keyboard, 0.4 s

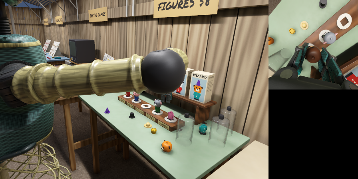R 185 352 913, 1 100 0, 36 0 93, 42. Base. Camera 505, 1 32 95, 100 -2 0

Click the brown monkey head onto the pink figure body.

> d26 f28 s23 q7 x9
